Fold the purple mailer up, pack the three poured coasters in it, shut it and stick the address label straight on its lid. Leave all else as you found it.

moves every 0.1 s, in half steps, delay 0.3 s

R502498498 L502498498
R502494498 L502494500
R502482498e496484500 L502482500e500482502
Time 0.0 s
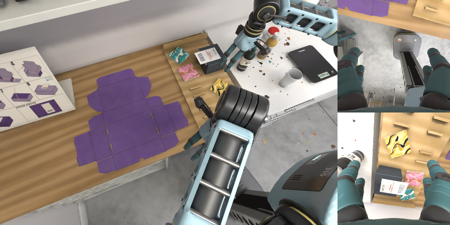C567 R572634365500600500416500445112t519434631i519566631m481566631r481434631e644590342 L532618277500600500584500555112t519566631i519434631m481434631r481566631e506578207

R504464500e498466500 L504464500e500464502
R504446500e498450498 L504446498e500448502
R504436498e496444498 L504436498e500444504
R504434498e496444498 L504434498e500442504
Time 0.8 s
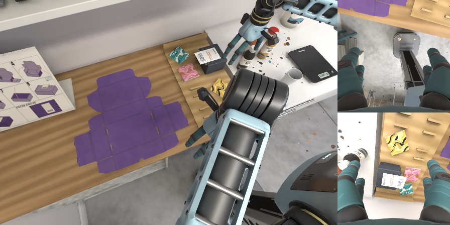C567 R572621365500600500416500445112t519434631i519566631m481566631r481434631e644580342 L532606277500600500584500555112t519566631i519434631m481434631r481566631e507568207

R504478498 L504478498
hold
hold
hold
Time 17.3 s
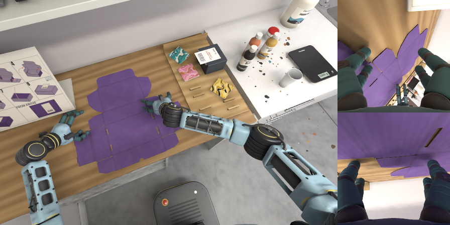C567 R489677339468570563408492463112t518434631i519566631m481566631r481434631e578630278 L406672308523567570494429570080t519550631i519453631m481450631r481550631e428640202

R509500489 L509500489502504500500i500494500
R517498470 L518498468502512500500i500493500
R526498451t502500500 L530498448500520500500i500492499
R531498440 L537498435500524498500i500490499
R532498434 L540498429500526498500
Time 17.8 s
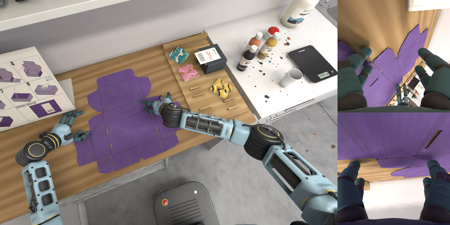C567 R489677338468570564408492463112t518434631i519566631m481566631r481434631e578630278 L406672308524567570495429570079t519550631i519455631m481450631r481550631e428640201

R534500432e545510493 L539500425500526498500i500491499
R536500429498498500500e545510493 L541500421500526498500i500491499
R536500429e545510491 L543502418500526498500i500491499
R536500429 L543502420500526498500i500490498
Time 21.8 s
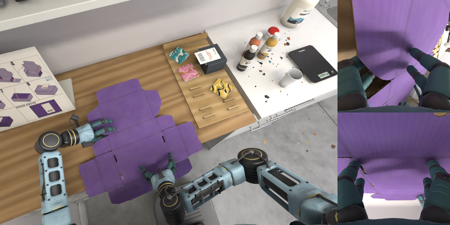C567 R492680265474575561408500461112t518433631i519566631m481566631r481434631e576646262 L437674302560567543564427524046t519532631i519470631m481470631r481530631e430640207

R488464534 L506500499t500495500i500505500m500505500r500495500
R477470557 Lt500497501i500502501m500502501r500498501
R474484570t499500500 Lt500496500i500503500m500503500r500497500
R479494561 Lt500501501i500494502m500494502r500506502
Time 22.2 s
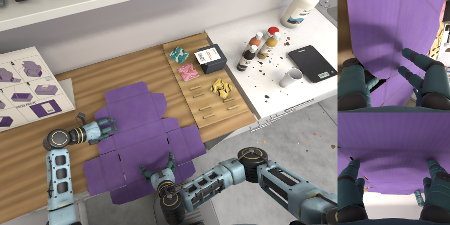C567 R491677266474575561408500461112t519434631i519566631m481566631r481434631e575646262 L442674304561567543564427524020t519520629i519485628m481485627r481515627e432641208

R488498536 Li500492503
Li500490503
Lt500502501i500493502
Lm500499501r500501501
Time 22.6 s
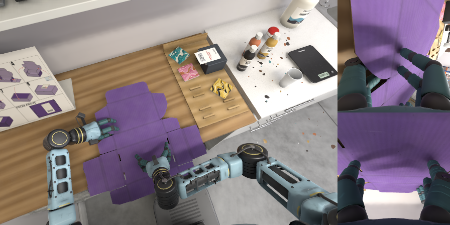C567 R487675276474575561408500461112t518434632i519566631m481566631r481434631e574643265 L442674304561567543564427524020t519519630i519483629m481483629r481517629e432641208

R502500500
R500500504
R499504508502500500500 Li500501500
R499512506
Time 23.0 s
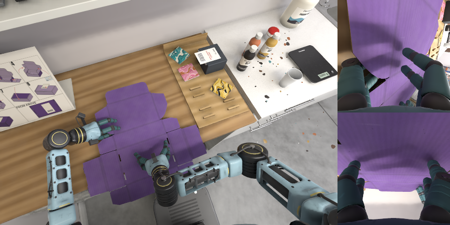C567 R486675277474575561408500461112t518434632i519566631m481566631r481434631e573642266 L442674304561567543564427524031t519522631i519475632m481478631r481522631e432641207

R500522502 Li500502500
R502528498 Li500502500
R504528498 Li500503500
R504524498t501500500
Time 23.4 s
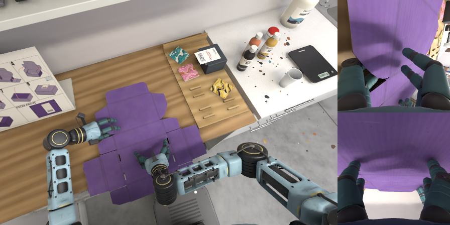C567 R486676279474574562408500461112t518434632i519566631m481566631r481434631e573642266 L442674304561567543564427524031t519522631i519475632m481478631r481522631e432641208

Li500502499
Li500502499m500504499
R504518500t503501500
Lm500506498
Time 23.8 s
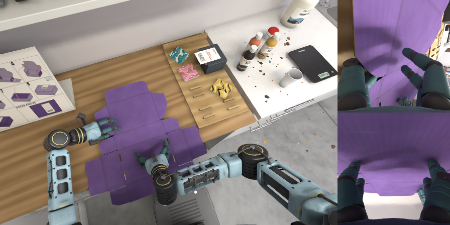C567 R485678278473574562408499461112t516434631i519566631m481566631r481434631e574643265 L442674304561567543564427524029t519522631i519477632m481475632r481522631e432641208

Rt504501500 Lm500507498
Rt504501500
Lm500508498
Rt505501500 Li500499500
Lm500509498
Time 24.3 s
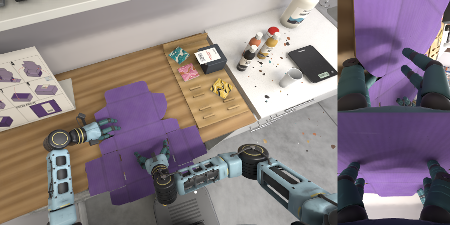C567 R485678279473574562408499461112t516433631i519566631m481566631r481434631e574643265 L442674304561567543564427524028t519522631i519479631m481475632r481522631e432641208

hold
Rt505502501 Lm500509498
Rt505502501
Rt506502501 Lm500509497
hold
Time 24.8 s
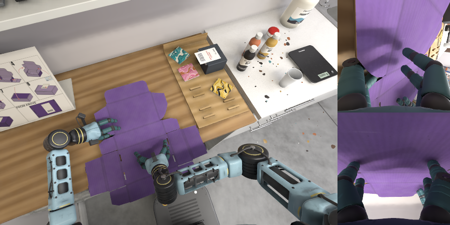C567 R485678279473574562408499461112t517433630i519566631m481566631r481434631e574643265 L442674304561567543564427524028t519522631i519478631m481476631r481522631e432641208

R504518498 L506496497504504500500t500499500i500501500m500505499r500499500
L519492492518514498500m500505499
R504516498 L528488485534526494500i500502500m500503500r500498500
L527476477549530490500t500496499i500507498m500508498r500493498
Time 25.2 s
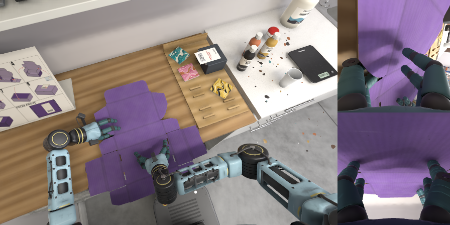C567 R485678279473574562408500460112t518433631i519566631m481566631r481434631e574643265 L442674304561567543564427524028t519522631i519478631m481478631r481522631e432641208

Rt505503501i500501500 L521466471561530489500t500492497i500512496m500514496r500488496
L516460464571526490500t500488495i500519493m500521492r500482493
L513460458575522491500t500493497i500514495m500518494r500488495
Rt503505502 L514464452580520495500t500495498i500511496m500516494r500492496
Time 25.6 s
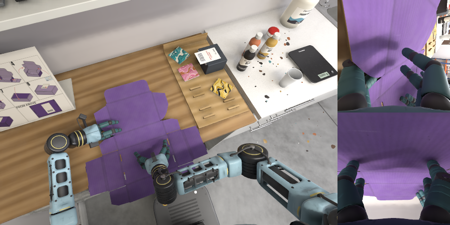C567 R485678279473574562408500460112t520433630i519565631m481566631r481434631e574643265 L444673302567558546564423504026t519521631i519478631m481476632r481520631e433643205

Ri500502500 L516466448581520501500t500508504i500489505m500496502r500512505
L519470443576522513500m500496503r500513506
Rt502504502 L525476441571526524500t500508504i500486506m500495503
Rt502504502i500502499 L527484438570526530500t500502501i500491503
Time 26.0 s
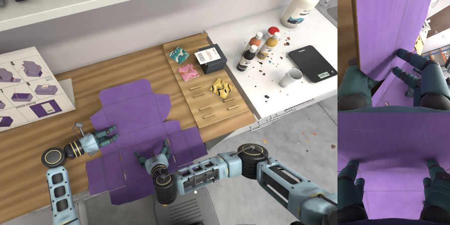C567 R485678279474574562408500460112t520433631i519565631m481566631r481434631e574643265 L447666296576533556559428463003t519512627i519492626m481485629r481505625e437648196

L529490438568526532500t500499500m500503500
L529498438568526532500m500505499
Rt502505501 L529506438567528536500t500499500m500506499r500501500
L529514440563528539500m500507499r500501500
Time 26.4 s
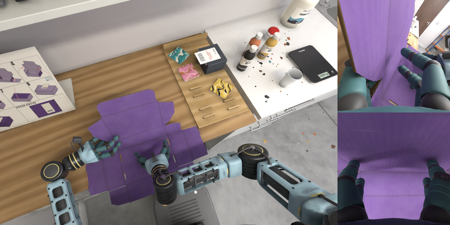C567 R486678278474574562408500461112t520433631i519566632m481566631r481434631e573643265 L450661287581518556558459430025t519520631i519479632m481477632r481517631e442651189

L527518442559528541500t500501500i500501500m500507498r500502500
Ri500502499 L522524445557526540500i500502499m500508498
Rt502505502 L518528451555526538500
L513528458548524533500t500501500i500503499m500507498
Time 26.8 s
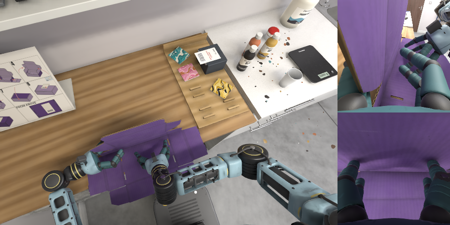C567 R486678278474574562408500461112t519433631i519566631m481566631r481434631e573643265 L454661277585515551551502414025t519518631i519477633m481477633r481518631e446653183

L510526469539520526500m500507498
L508520479526514519500m500507497
Rt502505502 L507512487516510512500m500508497
hold
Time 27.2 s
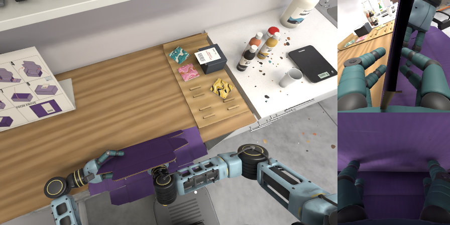C567 R486678278474574562408500461112t519434631i519566631m481566631r481434631e573643265 L458665268588520544533540415024t519519631i519479632m481479632r481519631e447653178

R502516500 L504504496m500511497
R500518500 Li500501499m500512497
hold
Rt503506502 Li500502499m500513496
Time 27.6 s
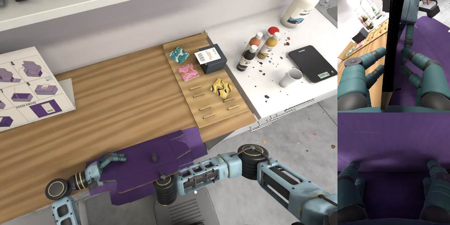C567 R486678278474574562408500461112t518434631i519566631m481566631r481434631e573643265 L459668265588523541524554419024t519520631i519480632m481476632r481519631e448653177

Lm500514496
hold
L502502500498500498500t500499500i500501500m500510497
Rt504506502 L499492510482494488500i500502500m500510498
L497476527459484475500i500501500m500506499r500499500
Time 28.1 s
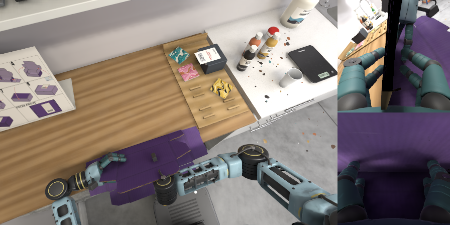C567 R486678278474574562408499461112t518434631i519566631m481566631r481434631e573643265 L459668265589523541523554419024t519520631i519479631m481477631r481519631e448653177

Rr500499499 L490464550435474457500t500497499i500505499m500507498r500495499
Rt504506502r500499500 L482460567419466445500t500494498i500508497m500509497r500491497
L470466570415464444500t500496499i500506498m500507498r500493498
L457476560417466449500t500501500i500500499m500502500r500500499
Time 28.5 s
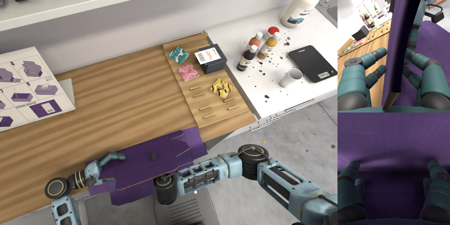C567 R486678278474574562408500461112t518434631i519566631m481566631r481434631e573643265 L458666268588520542531541414022t519519631i519481631m481479631r481519631e447653178

Rt504506502i500501500r500501500 L432480534435476463500t500510501i500490501m500492501r500511501
R500518500 L406482505459484477500t500505501i500494502m500496501r500507502
L392482476481494492500t500515501i500484502m500484501r500517502
L392482458494502503500t500522500i500477501m500473499r500524501
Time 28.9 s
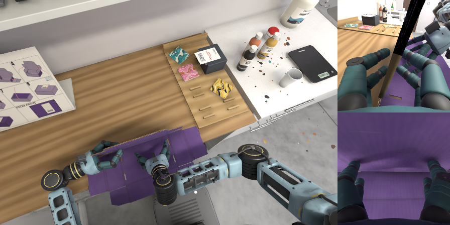C567 R486678278474574562408500461112t518434631i519567631m481566631r481433631e573643265 L453661278585515550552487416014t519516630i519485629m481483630r481514629e444652184

L416486439507524521500m500476499
L449488425521548542500i500485500m500486500e427440493
L478490416531568559500m500497500e413418476
R502518500i500500499 L496492414536578566500e407398465
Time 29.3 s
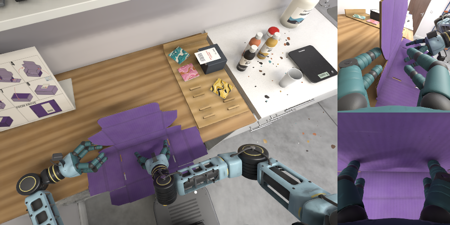C567 R486678278474574562408500461112t519434631i519567631m481566631r481434631e573643265 L436658274585517551553475419051t519535631i519467632m481464631r481533632e437648186

R515504494500504500500 L514490430536580568500i500499500r500501500e420400473
R534484484500510498500t502507502i500497500m500498500r500503500 L531488454537582570500e436408489
R543456475498508502500t501506502i500491503m500493502r500508502 L550482476537582570500e455428507
R543428469497502508500t499510503i500481506m500482505r500518505 L561478487537582570500e466442520
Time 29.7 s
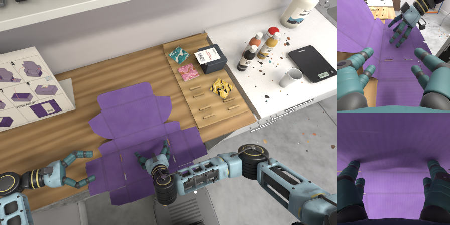C567 R486678278474574562408500461112t519434631i519567631m481566631r481434631e573643265 L432657260589540523524503403070t519543631i519457632m481456631r481543631e424636182

R539428459496490517500t498517502i500468505m500469504r500531504 L566478492537580570500e475456529
R540448449495480525500t499495498i500503499m500503499r500497499 L566480498538580570500e480460539
R544470442494474531500t499495496i500507496m500507496r500493496 L568486512538580568500e488476556
R547480438494472533500t500491497i500513496m500513496r500487496 L572490530538580568500e497486581
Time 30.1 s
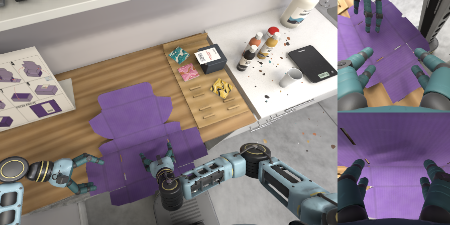C567 R492671275474575561407498463097t520443634i519557634m481557634r481444634e576643266 L439655255569572496471522407070t519543631i519457632m481457631r481543631e415623182

R549484436492470533500t500505500i500494500m500493500r500506500 L576492543538580568500e504488598
R549484436492470533500t500505500i500498499m500498499r500502499 L577494551538578568500e508484606
R538486447493476527500t500510499i500491499m500492499r500509499 L559494539530560553500e512486585
Rt500508499i500494498m500494498r500506498 L535496522
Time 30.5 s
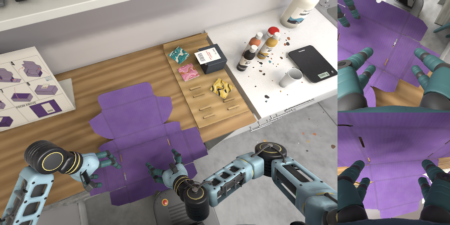C567 R498665265453571553415481450099t519442632i519557632m481557632r481444632e590644267 L449654258530595490424517437070t519543631i519457632m481457631r481543631e412618190

R508496485t500510499i500492499m500492499r500508499
R501500494t500511499i500490499m500490499r500510499 L502500500502504502500
Rt500512500i500489500m500489500r500511500
Rt500512500i500488500m500489500r500512500
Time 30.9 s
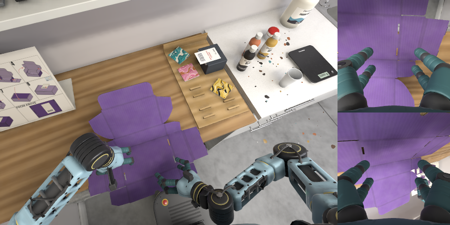C567 R504663258438565544425468442080t519452631i519548632m481548632r481453631e605642266 L457653265500600500406500466070t519543631i519457632m481457631r481543631e413616205

Rt500512500i500488500m500488500r500512500
Rt500512500i500488500m500488500r500512500
Rt500512500i500488500m500488500r500512500 B497497500
Rt500505500i500488500m500488500r500511500 B488490500
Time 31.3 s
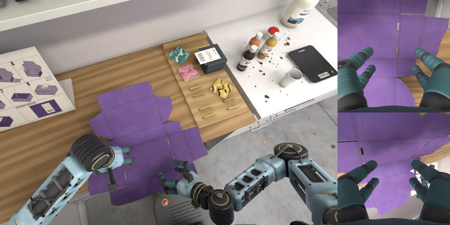C567 R504663257438565544426468441055t519466631i519537631m481537631r481464631e606642266 L457653265500600500406500467070t519543631i519457632m481457631r481543631e413616206

Rt500505500i500494500m500494500r500505500 L504498496 B477480500
Rt500503500i500495500m500494500r500505500 B467471501
Rt500508498i500489497m500489497r500511497 B460465501
Rt500501500i500498500m500498500r500502500 B459464501
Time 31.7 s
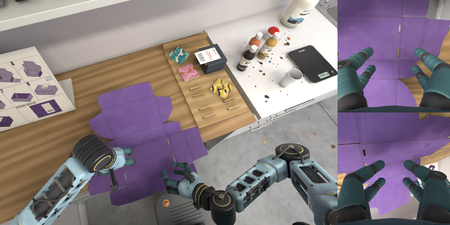C567 R506663256438565544425468442030t519477631i519523631m481524631r481477631e608642264 L460654264500600500406500467070t519543631i519457632m481457631r481543631e416616204

B463467500
Rt500498501i500503501m500503501 B471474500
B482485500
hold
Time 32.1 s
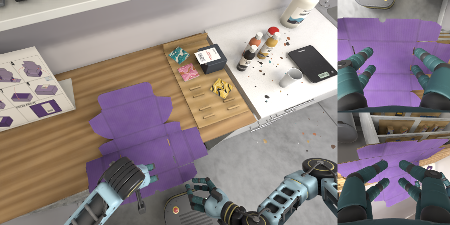C567 R527663243437564544426468441019t519482630i519517630m481517630r481483630e626642253 L480652250499600500406500466070t519543631i519457632m481457631r481543631e433616193

hold
hold
hold
hold
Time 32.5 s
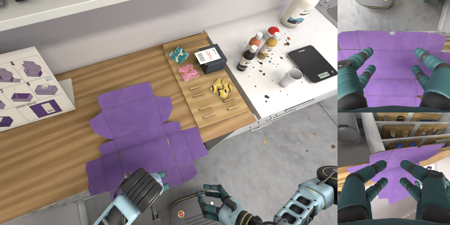C567 R534663238437564544426468441023t519481631i519519631m481519631r481481631e635642247 L487653246499600500406500466070t519543631i519457632m481457631r481543631e443616186

hold
hold
hold
R467530492t500496500i500504500m500504500r500496500 L476518537t500504501i500497500m500497500r500503500
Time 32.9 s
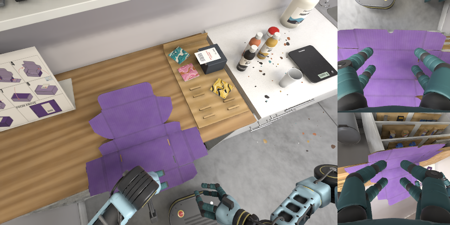C567 R533663239438565544426468441023t519481631i519519631m481519631r481481631e635642247 L486653246500600500406500466070t519543631i519457632m481457631r481543631e442616187

R436560483500502500500t500494500i500506500m500506500r500494500 L454536574t500506501i500495500m500495500r500506500
R410582474 L436550602t500505500m500495500
R402590475500502502500 L430558609t500505500i500494500m500494500r500506500
R406594475 L439566596502502502500i500495500m500495500
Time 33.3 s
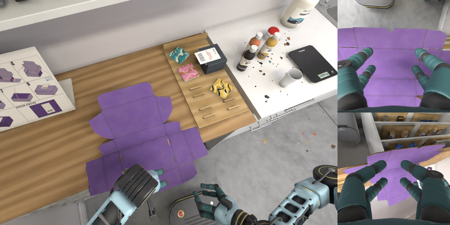C567 R530665238438565544426468441026t519479631i519521631m481521631r481479631e634642247 L484654249500600500406500466073t519545631i519456632m481456631r481544631e443617187

R417598478t500501500i500499500m500499500r500501500 L453574576t500503500r500503500
R434590486t500504499i500493498m500493498r500507498e440516473 L471586548
R451578494t500504500i500495500m500495500r500505500e453508481 L485594524
R471552507t500505500i500495500m500495500r500505500 L495580509
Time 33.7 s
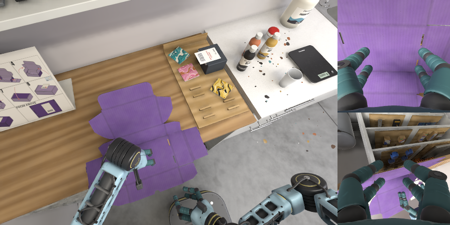C567 R514681234438564545425468443034t519475631i519525631m481525631r481475631e620649241 L473665266501600499406500467085t519551631i519450632m481450631r481550631e447619195

R482530520i500497501m500497501r500503501 L500558500
R491514525t500504500i500496500m500496500r500504500 L502534500
R493506529t500504500i500496500m500495500r500505500 L504522498
R493504529t500504500i500496500
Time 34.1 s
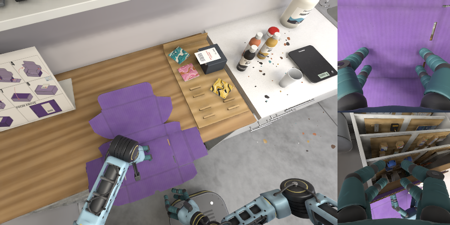C567 R506693234438564545425468442024t519479631i519520631m481520631r481480631e611651237 L470679271500600499405500467087t519551631i519449632m481449631r481551631e450623198

R492506531i500496499m500496499r500504499 L502518498i500499500
R490506531t500508497i500487495m500488495r500512495
R491504529t500502499i500497499m500497499r500504499 Lt500499500
R494502521t500506498i500492497m500491497r500509497
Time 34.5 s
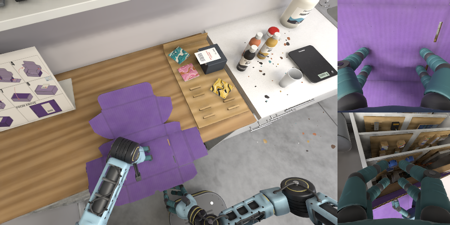C567 R504695239438564545425468442016t519484631i519516631m481515631r481485631e610650238 L470681271500600500406500467087t519552631i519449631m481449631r481552631e451624197

Rt500498501i500502501m500502501r500498501 Li500498500
Rt500497502i500505503m500505503r500494503 Lt500499500
Rm500508503r500492503
Rt500498501i500505502m500507503r500492503
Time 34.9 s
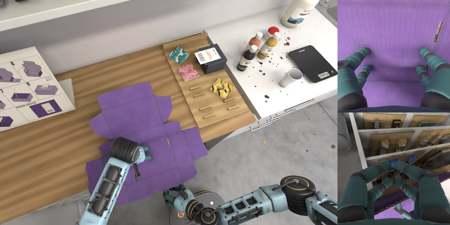C567 R503695243438564545425467442003t519489629i519508628m481508628r481492628e609649240 L470681271500600500406500467087t519552631i519449631m481448631r481552631e451624197

Rm500505502r500494502 Li500498500
Rm500504501r500496501 Lt500498501
hold
R498502502m500501500r500499500 Li500497500
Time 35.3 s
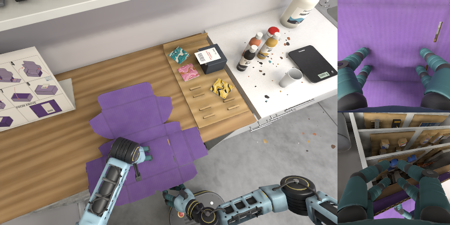C567 R503695243438564545425468442012t519486631i519514631m481515631r481485631e609649240 L470681271500600501406500467087t519552631i519449631m481448631r481552631e451624197

R496502502r500501500
Rm500499499r500501499
Rm500498499r500502499
Rm500497499r500502499
Rr500502499 Li500497501
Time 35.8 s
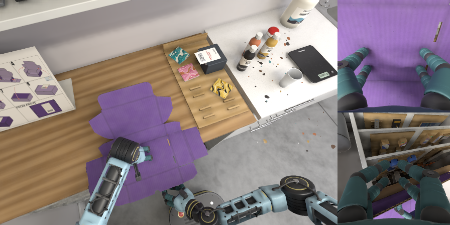C567 R502696243438564545425468442013t519486631i519514631m481517632r481482632e609649240 L470681271500600500406500467087t519552631i519449631m481448631r481551631e451624197

Rr500502500
Rr500502500
Rm500499500r500502500
L502516498500500500500
Rm500499500
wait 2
R503480494 Li500496500
R507462487
R506446483
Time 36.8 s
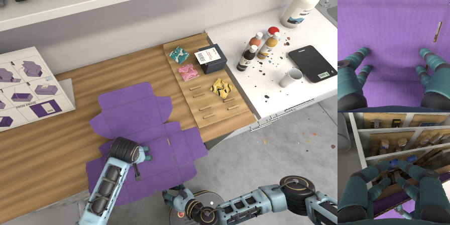C567 R502696243438564545425467442013t519486631i519514631m481514631r481486631e609649240 L470681271500600500406500467087t519552631i519449632m481448631r481551631e451624197

R505440487 Li500496499r500501500
R502436496e494488517
R497434508m500501500
R492436521
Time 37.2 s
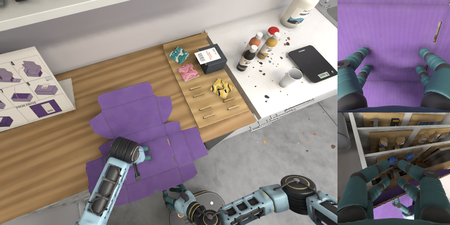C567 R503690241438564545425467442013t519486631i519514631m481513631r481486631e610649240 L470681271500600500406500467087t519551631i519449632m481448631r481551631e451624197

R490442531r500499500 L502516498
R487450542 Lt500498500i500498500
R484460548m500501500 Li500499500
R483472556m500501500
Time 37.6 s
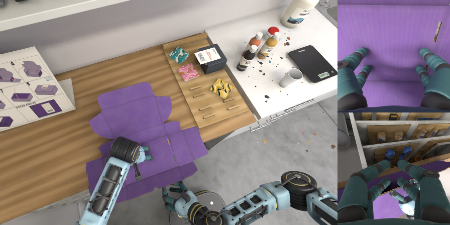C567 R502679242438564544425467442013t519486631i519514631m481514631r481486631e609647243 L470681271500600500406500467089t519552631i519447631m481448631r481551631e451624198

R481484559r500503499 Li500501500
R481498561 L502516496
R482508554 L502518496i500502501m500501501
R485514546 Li500503501
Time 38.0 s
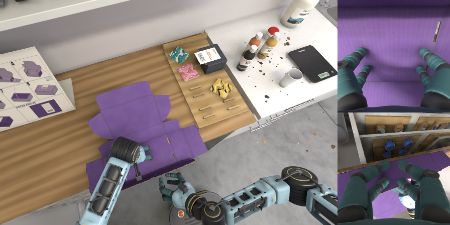C567 R500673250438565544425467442013t519486631i519514631m481514631r481484631e607644247 L470681272500600501406500467090t519551631i519445631m481448631r481552631e451624198

R488518538
R493514525 Li500504501
R496510515r500496502 Lr500499500
Rr500495502 Lt500498501i500505500
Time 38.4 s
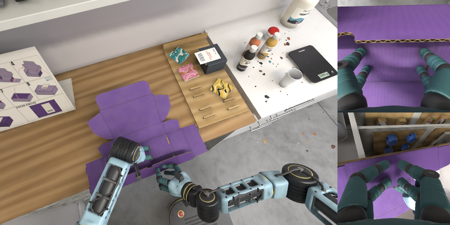C567 R497674258438564545425467442013t519486631i519514631m481515631r481489630e606642249 L470681272500600501406500467090t519552631i519446631m481448631r481552631e451624198

Rr500494503
Rr500493503 Li500505500m500501500
Rr500492503
Rr500492503 Lt500498501i500504500
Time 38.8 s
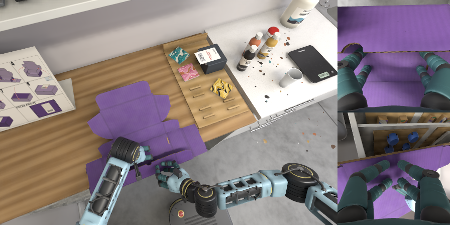C567 R496675261437564545425467442013t519486631i519514631m481515631r481490629e606642249 L470681272500600501406500467089t519552631i519447631m481448631r481552631e451624198

Rr500491503 Li500504501
hold
Rr500490503 Lm500501501
R503498492t500495500i500505500m500505500r500483503 Lt500498501
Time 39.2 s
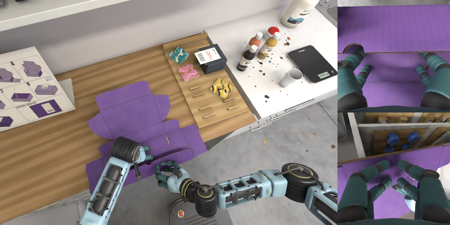C567 R496675261437564545425467442013t519486631i519514631m481515631r481489630e606642249 L470681272500600500406500467087t519552631i519449630m481448631r481552631e451624198

R511488471r500482502
R516484452r500482502
R521488441 Li500503501
R521500437t500489500i500511500m500511500r500480499e507512487 Lt500497501
